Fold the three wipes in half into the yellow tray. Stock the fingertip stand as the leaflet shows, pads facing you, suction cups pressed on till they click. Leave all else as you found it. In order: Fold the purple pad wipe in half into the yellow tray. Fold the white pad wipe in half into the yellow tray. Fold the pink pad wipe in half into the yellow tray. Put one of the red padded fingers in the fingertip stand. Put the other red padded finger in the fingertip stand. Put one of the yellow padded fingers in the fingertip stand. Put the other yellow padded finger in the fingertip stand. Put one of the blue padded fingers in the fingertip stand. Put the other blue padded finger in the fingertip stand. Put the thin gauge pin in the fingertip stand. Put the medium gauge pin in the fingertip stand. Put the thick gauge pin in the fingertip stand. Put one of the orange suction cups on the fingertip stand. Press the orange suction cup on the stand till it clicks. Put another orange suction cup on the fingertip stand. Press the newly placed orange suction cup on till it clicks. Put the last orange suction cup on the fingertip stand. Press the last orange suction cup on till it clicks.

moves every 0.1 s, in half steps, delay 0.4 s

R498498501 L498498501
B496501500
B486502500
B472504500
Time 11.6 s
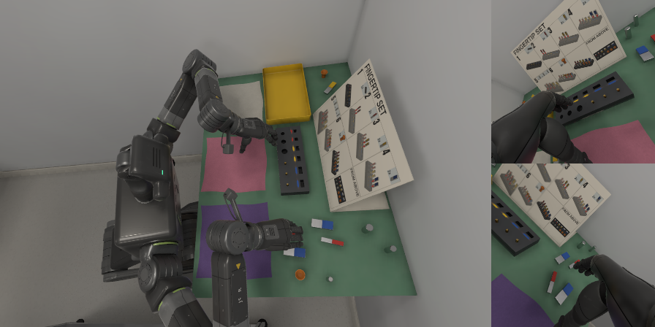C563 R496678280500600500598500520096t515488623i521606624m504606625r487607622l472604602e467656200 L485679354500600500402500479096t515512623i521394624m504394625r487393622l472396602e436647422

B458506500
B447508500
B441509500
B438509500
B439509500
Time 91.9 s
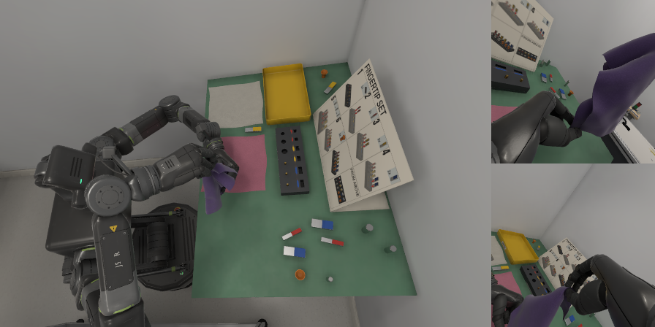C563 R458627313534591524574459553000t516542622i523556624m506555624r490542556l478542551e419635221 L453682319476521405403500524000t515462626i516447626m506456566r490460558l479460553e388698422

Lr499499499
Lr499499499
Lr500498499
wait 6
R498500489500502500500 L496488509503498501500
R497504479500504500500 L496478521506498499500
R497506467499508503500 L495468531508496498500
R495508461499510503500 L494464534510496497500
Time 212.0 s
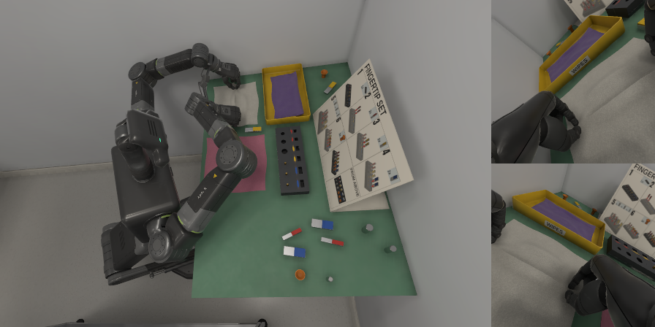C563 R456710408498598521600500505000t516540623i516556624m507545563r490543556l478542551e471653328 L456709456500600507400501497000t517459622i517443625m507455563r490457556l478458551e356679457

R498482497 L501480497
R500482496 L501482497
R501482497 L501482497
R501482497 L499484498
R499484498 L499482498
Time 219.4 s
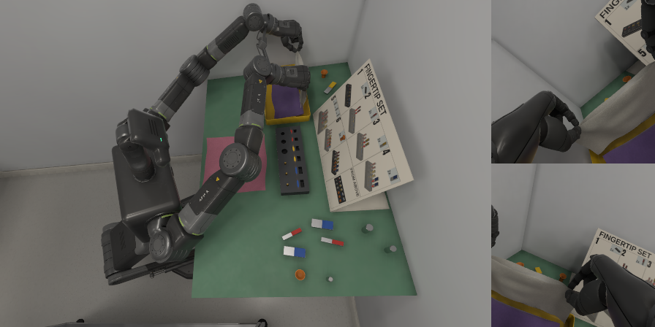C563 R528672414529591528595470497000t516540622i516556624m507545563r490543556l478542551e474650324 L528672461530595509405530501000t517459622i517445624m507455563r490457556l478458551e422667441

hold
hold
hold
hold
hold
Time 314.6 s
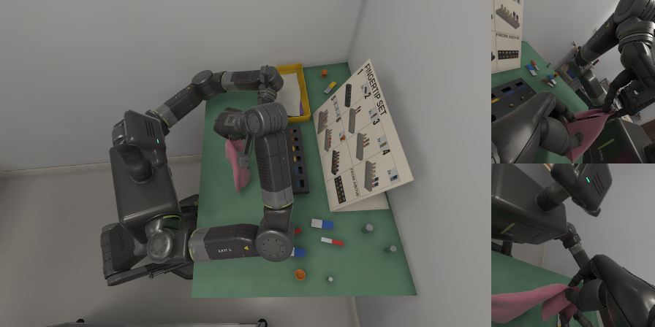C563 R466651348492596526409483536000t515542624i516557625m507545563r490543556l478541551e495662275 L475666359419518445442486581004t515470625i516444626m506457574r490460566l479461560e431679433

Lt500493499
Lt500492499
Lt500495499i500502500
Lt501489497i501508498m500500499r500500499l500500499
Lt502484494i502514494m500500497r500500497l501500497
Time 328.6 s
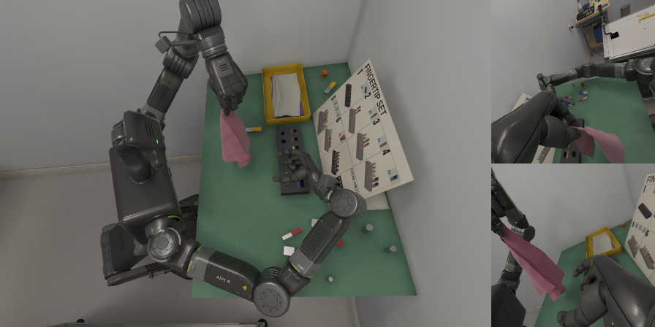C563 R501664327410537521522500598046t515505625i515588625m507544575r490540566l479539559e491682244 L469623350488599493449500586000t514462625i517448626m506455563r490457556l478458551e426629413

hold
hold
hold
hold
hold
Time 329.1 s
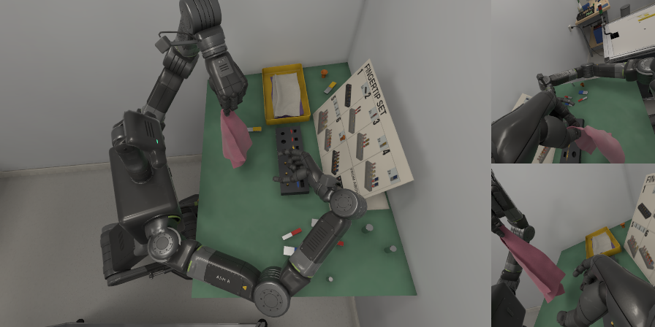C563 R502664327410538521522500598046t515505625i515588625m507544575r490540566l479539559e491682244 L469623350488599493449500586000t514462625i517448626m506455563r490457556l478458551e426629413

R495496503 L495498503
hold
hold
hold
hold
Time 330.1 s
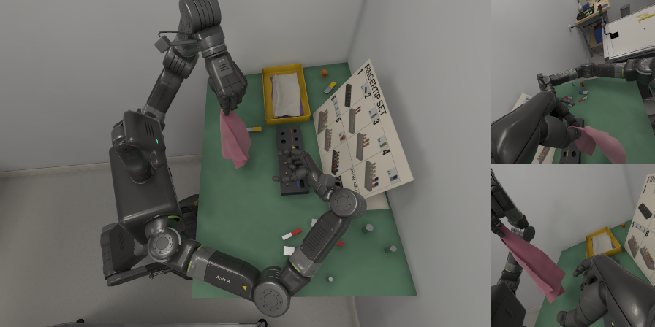C563 R501664327410538521522500598046t515505625i515588625m507544575r490540566l479539559e491682244 L469623350488599493449500586000t514462625i517448626m506455563r490457556l478458551e426630414

hold
hold
hold
hold
R489498504501498502500t500502500i500497500 L497494502
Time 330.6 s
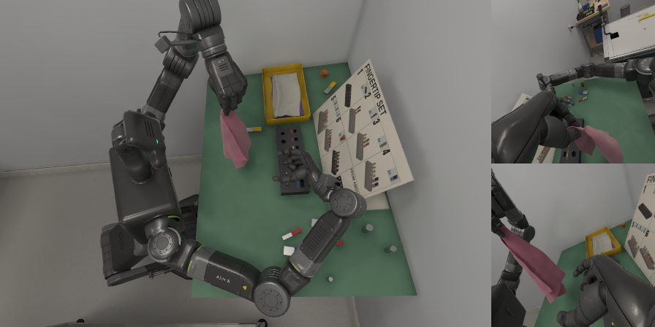C563 R501664327410538521522500598046t515505625i515588625m507544575r490540566l479539559e491682244 L469623350488599493449500586000t514462625i517448626m506455563r490457556l478458551e426630414

R482498509500496504500 L497490502
R475498513501496506500t500508500i500491500m500500498r500500499l500500499e503518510 L497488502
R473498514501496509500t500503500i500499500m499500500r500500501l500500501e502524511 L496486500
R467498515501494509500t500505500i500495500m500500499r500500499l500501500e502524511 L496486500
R464496517502494511500t500499500i500503500m500500501r500500501l500500501e503524512 L496482500
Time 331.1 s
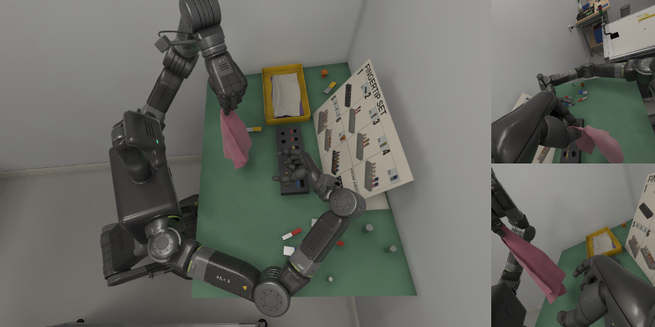C563 R500664327409537520521500598044t515506625i515586625m507544575r490540566l479539559e491682244 L469622350488599493449500586000t514462625i517448626m506455563r490457556l478458551e426629414

R462498518502492511500e503530517 L497484502
R465498516502494511500e503528517 L498484501
R467498515501494509500e502524515 L498484501
R469498514502494508500e501522513 L496484500
R470498513502494508500e502522515 L496486500
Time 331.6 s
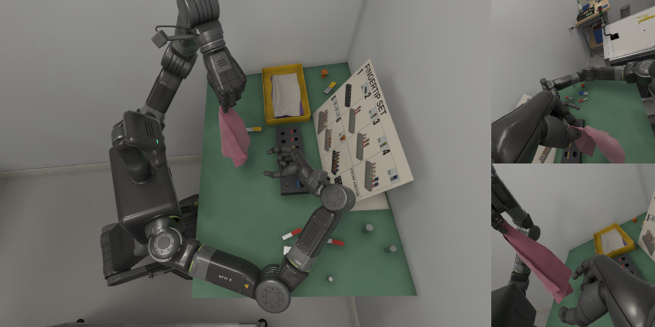C563 R493663331406530516517500599037t515511625i515582625m506544574r490540566l479539560e492687246 L469619350488599493449500586000t514462625i517448626m506455563r490457556l478458551e426628411

R473496514501494506500e500522516 L497488502
R475498513500496507500 L498490504
R478498511501496506500 L497490502
R482498509501498506500 L497490502
R484498508500498504500 L497492499
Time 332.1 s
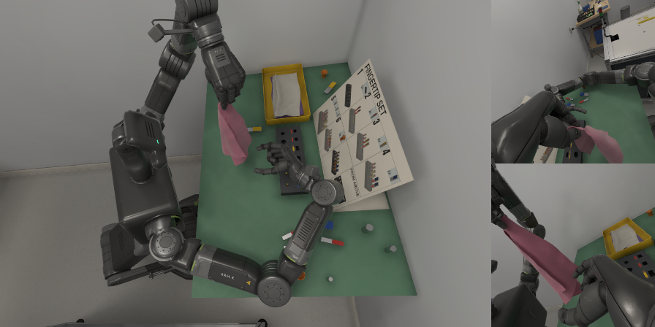C563 R486663334403523511512500599039t515510625i515584625m506544574r490540566l479539560e492693249 L469616350488599493449500586000t514462625i517448626m506455563r490457556l478458551e426626409

R485498506499498503500 L497494499
R487498505e500512512 L496494500
Re500512512
hold
R499502503498500501500
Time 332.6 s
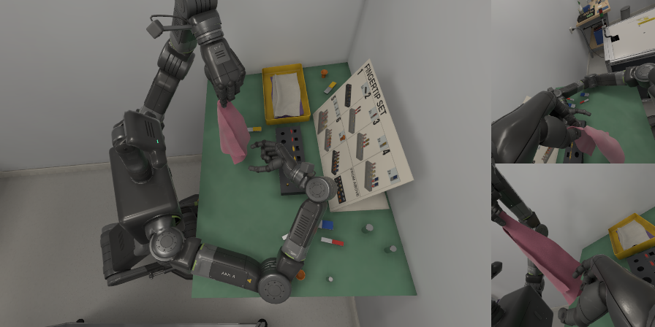C563 R482663336402518509509500600039t515510625i515584625m506544574r490540566l479539560e492696250 L469614350488599493449500586000t514462625i517448626m506455563r490457556l478458551e425624407

hold
R499500503500500500500
hold
hold
R497498502500500500500
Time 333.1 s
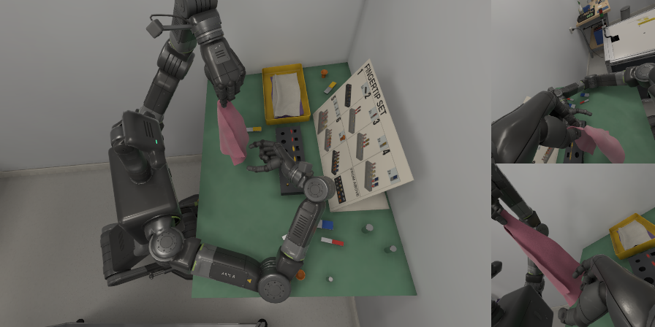C563 R481662335402519509509500600039t515510625i515584625m506544574r490540566l479539560e492696251 L469614350488599493449500586000t514462625i517448626m506455563r490457556l478458551e425624407

Re500492496
Re499486491
hold
hold
hold
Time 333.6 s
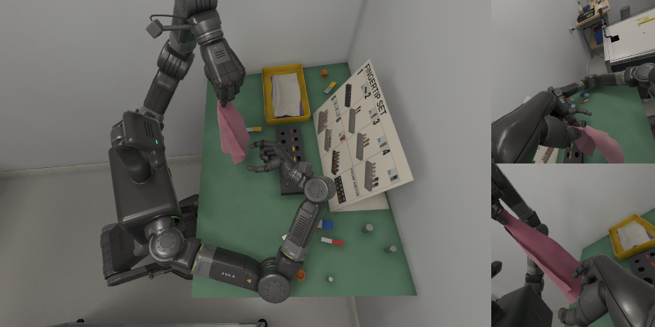C563 R481662335402519510510500600039t515510625i515584625m506544574r490540566l479539560e492696251 L469614350488599493449500586000t514462625i517448626m506455563r490457556l478458551e425624407

R498500501
hold
R497498502
L497498502
hold
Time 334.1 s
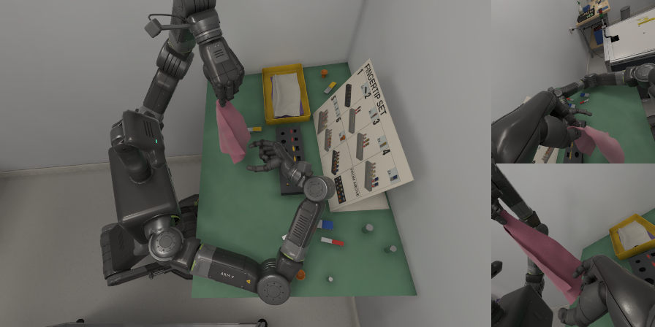C563 R481662335402519509509500600039t515510625i515584625m506544574r490540566l479539560e491695250 L469613350488599493449500586000t514462625i517448626m506455563r490457556l478458551e425624407

hold
hold
hold
hold
hold
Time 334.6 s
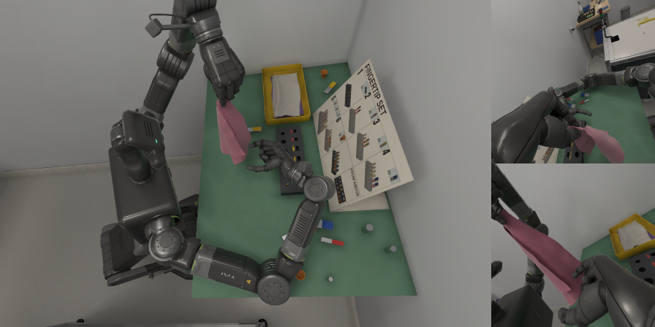C563 R481662335402519509509500600039t515510625i515584625m506544574r490540566l479539560e491695250 L469613350488599493449500586000t514462625i517448626m506455563r490457556l478458551e425624407

hold
hold
hold
hold
hold
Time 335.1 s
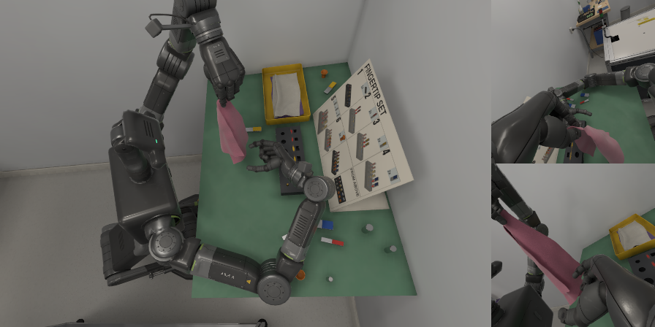C563 R481662335402519509510500600039t515510625i515584625m506544574r490540566l479539560e491695250 L469613350488599493449500586000t514462625i517448626m506455563r490457556l478458551e425624407

hold
hold
hold
hold
hold
hold
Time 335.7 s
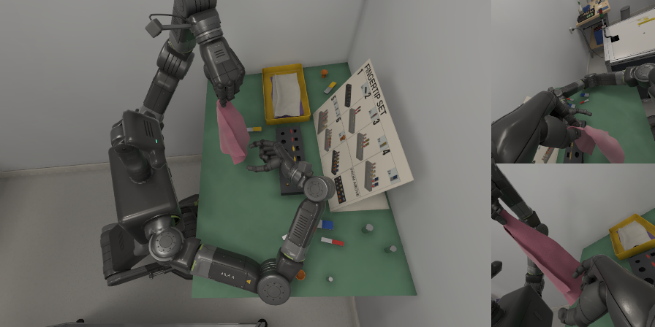C563 R481662335402519509509500600039t515510625i515584625m506544574r490540566l479539560e491695250 L469613350488599493449500586000t514462625i517448626m506455563r490457556l478458551e425624407

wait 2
Re501490495
Re500472484
Re500458477
Re497454476
Re498456478
Re498454480
Re497456483
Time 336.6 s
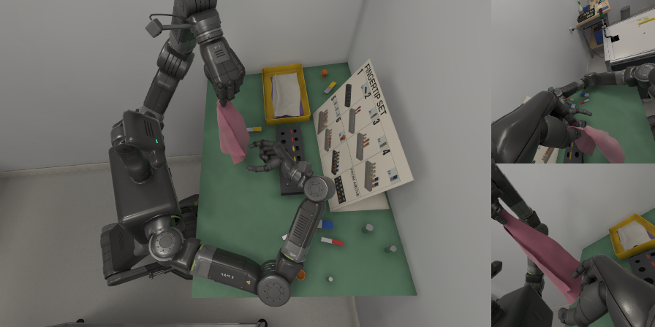C563 R481662335402519509509500600039t515510625i515584625m506544574r490540566l479539560e492693248 L469614350488599493449500586000t514462625i517448626m506455563r490457556l478458551e425624407

hold
hold
hold
R498498501
hold
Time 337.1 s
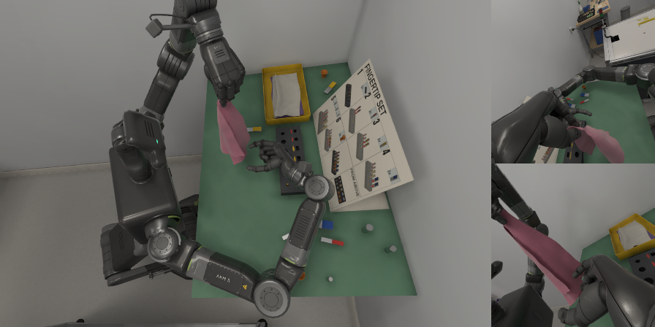C563 R481662335402519509509500600039t515510625i515584625m506544574r490540566l479539560e491681243 L469614350488599493449500586000t514462625i517448626m506455563r490457556l478458551e425624407

hold
hold
hold
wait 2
R494488501e501508509 L493490500e510502494
R493472500501500497500e497522523 L489472497501500497500e520498483
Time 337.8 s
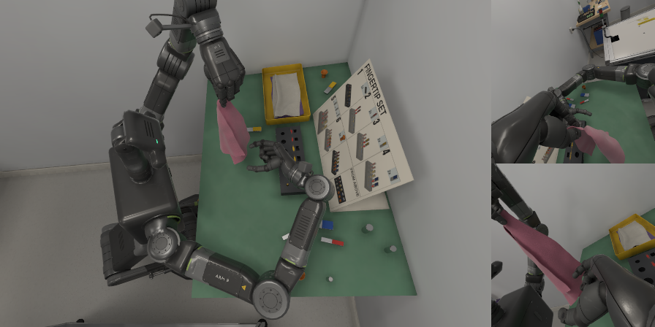C563 R481662335402519509509500600039t515510625i515584625m506544574r490540566l479539560e491680242 L469613350488599493449500586000t514462625i517448626m506455563r490457556l478458551e425624407

R492452498e491522536 L486452497e522484471
R492440498e488514547 L489440497e517470462
R495436499e487502552 L494436501e509460457
R497444502e485492546 L499446503e505460462
R502452503e485484541 L502454503e502462468
R500460504e483482538 L504460502e498464478
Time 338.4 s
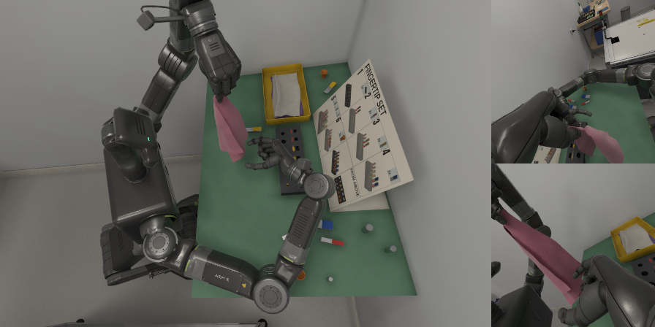C563 R480656335403520510510499600039t515510625i515584625m506544574r490540566l479539560e490683245 L468607349489599493449500586000t514462625i517448626m506455563r490457556l478458551e428623404

R502464503e481484539 L502464503e496464489
R500478504e480494537 L502476503500500500500e497472499
R502492503499500503500e487506533 L503492505
Re493510520
hold
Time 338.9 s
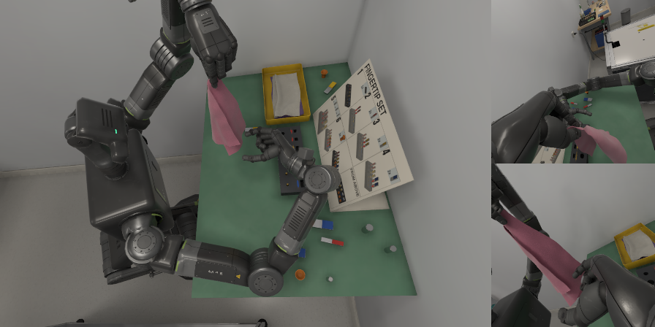C563 R481643335403520510510499600039t515510625i515584625m506544574r490540566l479539560e486681255 L468595349489599493449500586000t514462625i517448626m506455563r490457556l478458551e428613396

L497496499500500500500
hold
L493496500
hold
hold
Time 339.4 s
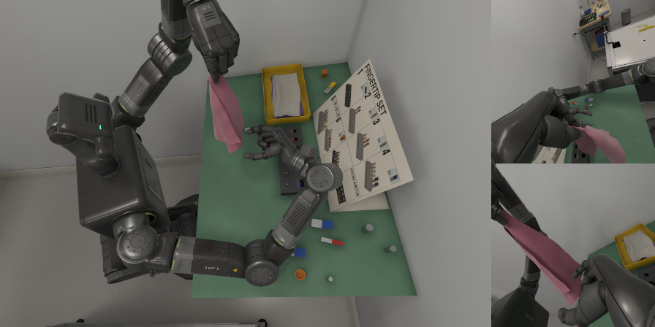C563 R482642335402519510510500600039t515510625i515584625m506544574r490540566l479539560e483681261 L469594350489599493448500586000t514462625i517448626m506455563r490457556l478458551e428610396

hold
L497498502
hold
hold
hold
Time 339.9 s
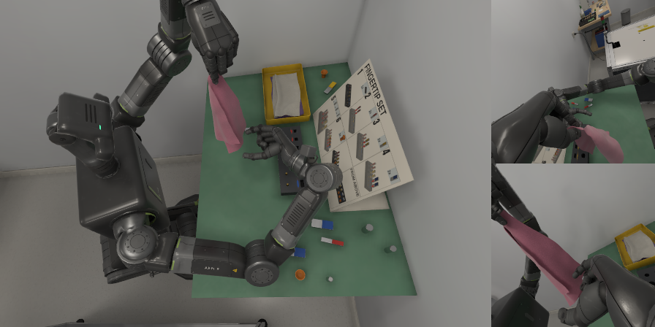C563 R481642335402519510510500600039t515510625i515584625m506544574r490540566l479539560e483681261 L469594350489599493448500586000t514462625i517448626m506455563r490457556l478458551e428610396

hold
hold
hold
hold
hold
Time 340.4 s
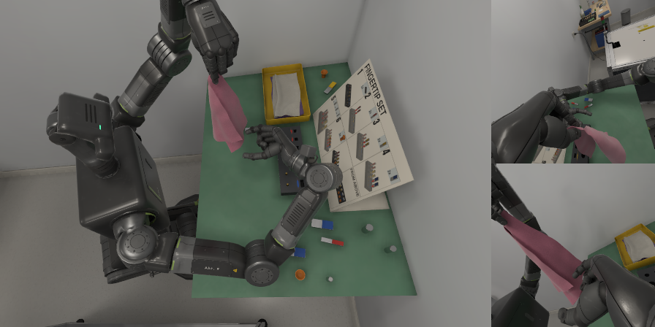C563 R481642335402519510510500600039t515510625i515584625m506544574r490540566l479539560e483681261 L469594350489599493448500586000t514462625i517448626m506455563r490457556l478458551e428610396

hold
hold
hold
hold
hold
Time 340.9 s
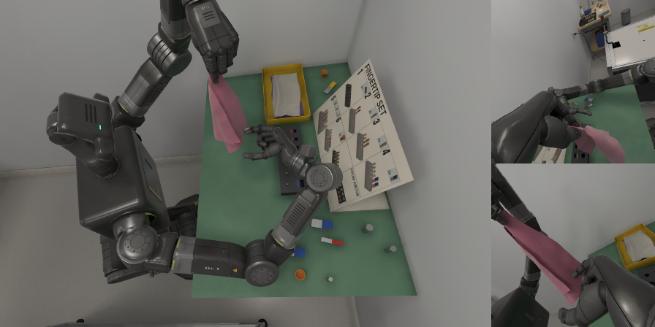C563 R481642335402519510510500600039t515510625i515584625m506544574r490540566l479539560e483681261 L469594350489599493448500586000t514462625i517448626m506455563r490457556l478458551e428610396

hold
hold
hold
hold
hold
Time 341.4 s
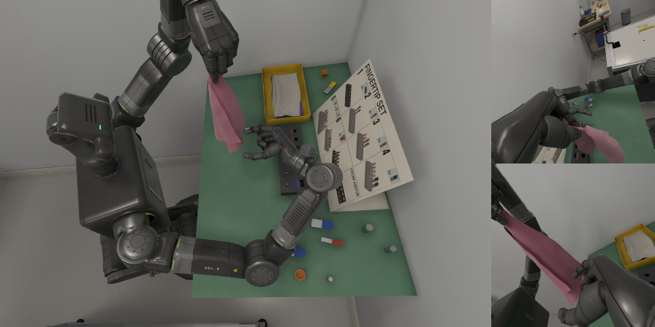C563 R481642335402519510510500600039t515510625i515584625m506544574r490540566l479539560e483681261 L469594350489599493448500586000t514462625i517448626m506455563r490457556l478458551e428610396

hold
hold
hold
hold
hold
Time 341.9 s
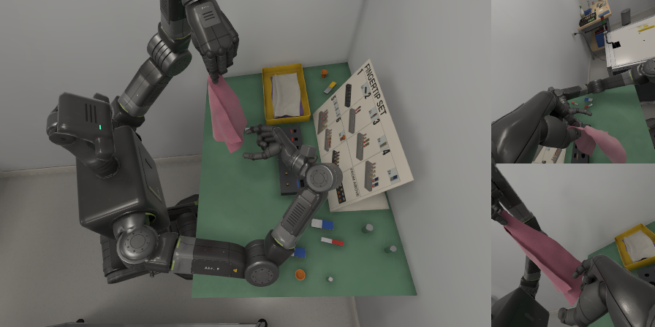C563 R481642335402519510510500600039t515510625i515584625m506544574r490540566l479539560e483681261 L469594350489599493448500586000t514462625i517448626m506455563r490457556l478458551e428610396

hold
hold
hold
hold
hold
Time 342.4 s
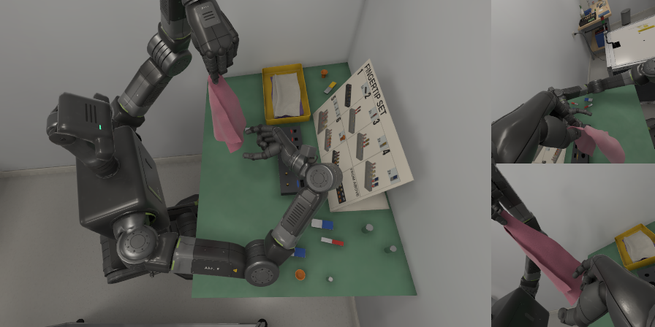C563 R481642335402519510510500600039t515510625i515584625m506544574r490540566l479539560e483681261 L469594350489599493448500586000t514462625i517448626m506455563r490457556l478458551e428610396

hold
hold
hold
hold
hold
hold
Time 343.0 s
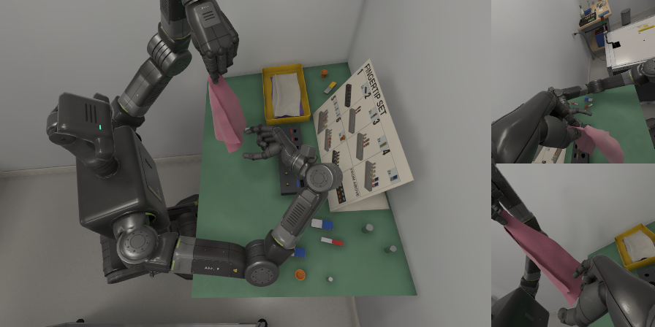C563 R481642335402519510510500600039t515510625i515584625m506544574r490540566l479539560e483681261 L469594350489599493448500586000t514462625i517448626m506455563r490457556l478458551e428610396

hold
hold
hold
Re503490489
Re505474474
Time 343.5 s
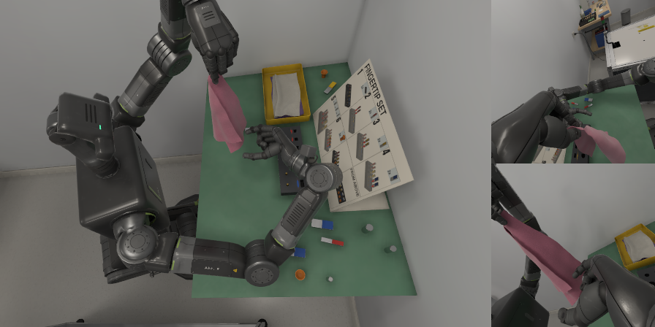C563 R481642335402519510510500600039t515510625i515584625m506544574r490540566l479539560e483681261 L469594350489599493448500586000t514462625i517448626m506455563r490457556l478458551e428610396

Re506462464
Re505456462
Re505456465
Re503454466
R497498502e503452470
Re502458476
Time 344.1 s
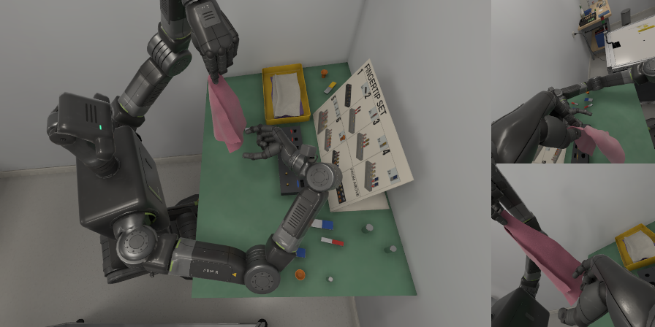C563 R481642335402519509509500600039t515510625i515584625m506544574r490540566l479539560e484677257 L469593350489599493448500586000t514462625i517448626m506455563r490457556l478458551e428610396

hold
hold
hold
hold
R491500501t500502500i500498500
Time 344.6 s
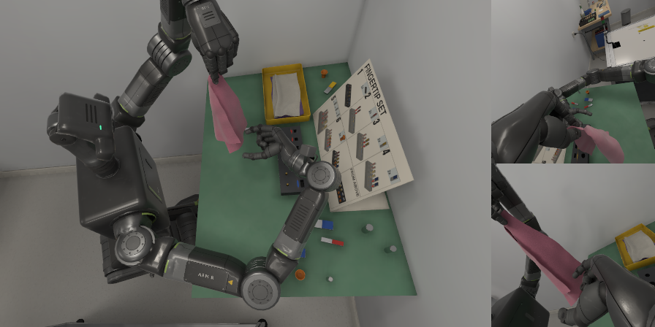C563 R481642335402519509510500600039t515510625i515584625m506544574r490540566l479539560e485666249 L469594350489599493448500586000t514462625i517448626m506455563r490457556l478458551e428610396

R483500503t500504500i500495500
R477500504t500504500i500495500e498516501
R475498505t500504500i500495500e498520504
R477500504t500503500i500495500e498520504
R477500504t500503500e497516502
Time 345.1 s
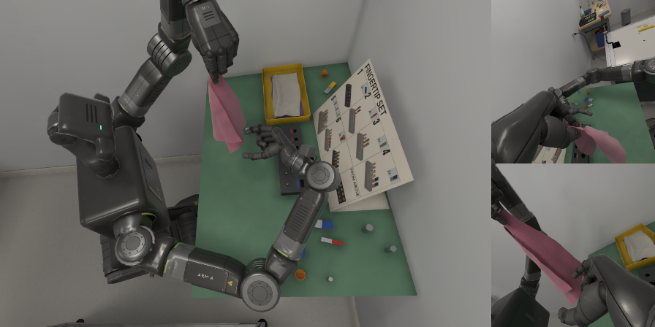C563 R481642335402519510510500600038t515510625i515583625m506544574r490540566l479539560e485665248 L469594350489599493448500586000t514462625i517448626m506455563r490457556l478458551e428610396

R479500503t500499500i500499500e498516504
R479498503t500505499i500495499m500500499r500500499l500500499e499516505
R481498504t500502500i500499500m499500500e499516505
R485498502t500503500i500497500m500500499e500516507
R488500503t500500501i500502500m500500501e500514507
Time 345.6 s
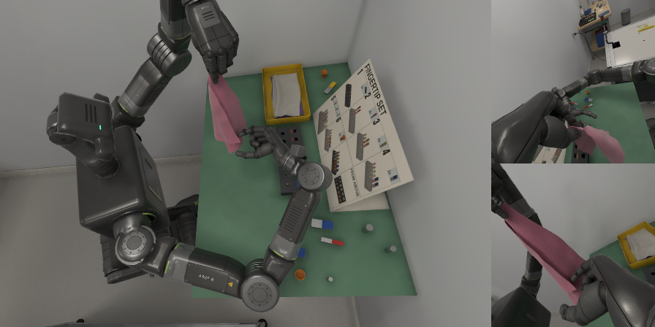C563 R476642336402519509510500600029t515516625i515576625m506544574r490540566l479539560e484669248 L469594350489599493448500586000t514462625i517448626m506455563r490457556l478458551e428610396

R489498502i500502500r500500501e500514507
hold
Rt500500499
hold
hold
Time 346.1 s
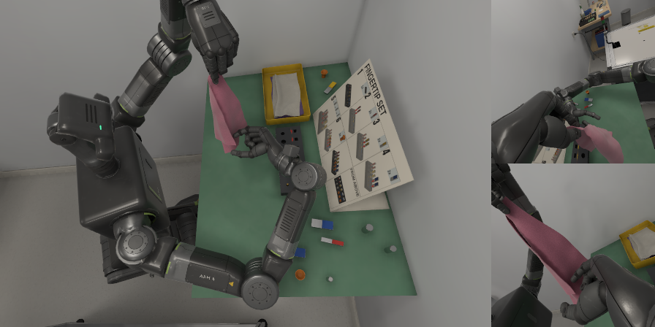C563 R472643337402519510510500600026t515518625i515574625m506544574r490540566l478539559e483673249 L469594350489599493448500586000t514462625i517448626m506455563r490457556l478458551e428610396

hold
hold
hold
hold
hold
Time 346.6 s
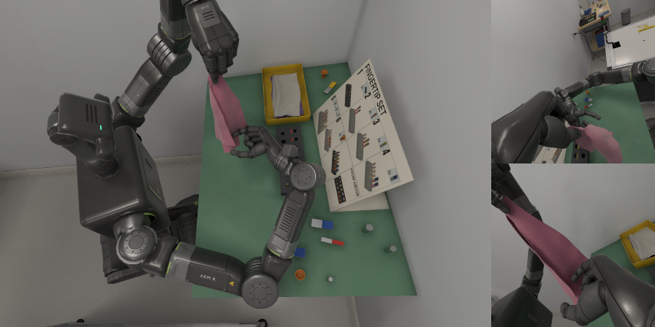C563 R472643337402519510510500600026t515518624i515575625m506544575r490540566l478539559e483674249 L469594350489599493448500586000t514462625i517448626m506455563r490457556l478458551e428610396

hold
hold
Rt500501500i500499500
Rt500504500i500496500
hold
Rt500504500i500496500
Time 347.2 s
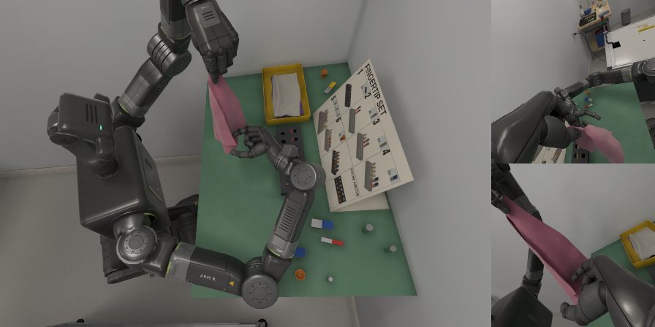C563 R472643337402519510510500600026t515518624i515575625m506544575r490540566l478539559e483674249 L469594350489599493448500586000t514462625i517448626m506455563r490457556l478458551e428610396

Rt500503500i500496500
Rt500503500i500496500
Rt500503500i500496500
Rt500503500
Rt500501500m500500499
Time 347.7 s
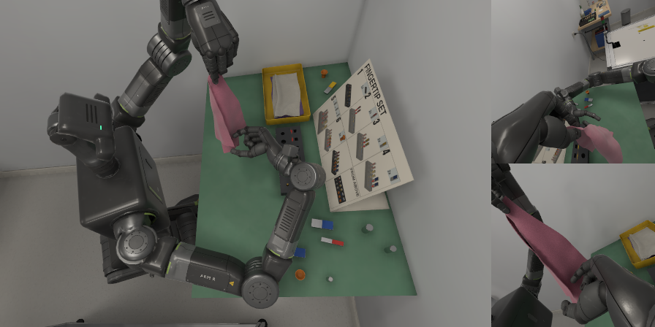C563 R472643337402519510510500600020t515522624i515571625m506544575r490540566l478539559e483674249 L469594350489599493448500586000t514462625i517448626m506455563r490457556l478458551e428610396

Rt500506499i500493499m500500498r500501498l501500499
Rt499501500i499499500m500500499r500501500l501500500
Rt500504499i500496499r500500499
Rt500499501i500503501m500500501r500500501l500500501
hold
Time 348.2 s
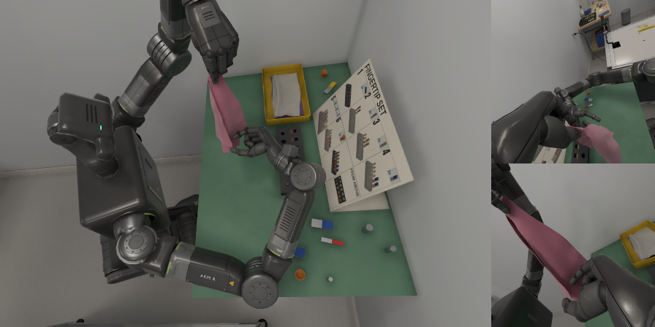C563 R472643337402519510510500600014t515526624i516567625m506544574r490540566l478539559e483674249 L469594350489599493448500586000t514462625i517448626m506455563r490457556l478458551e428610396

hold
R494498501
R489498502
R488498503
R486498504
R488498503
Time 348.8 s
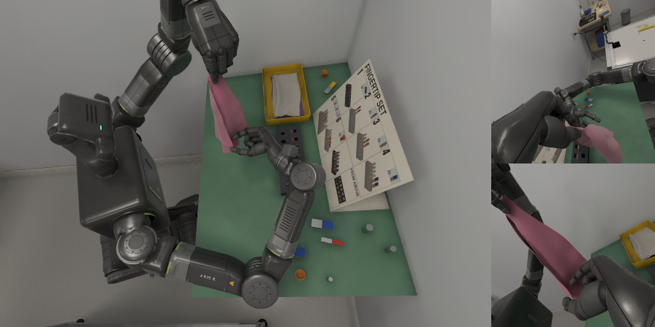C563 R472643337402519510510500600012t515528625i516566626m506544574r490540566l479539560e483674249 L469594350489599493448500586000t514462625i517448626m506455563r490457556l478458551e428610396

R488498503
hold
R494498501
hold
hold
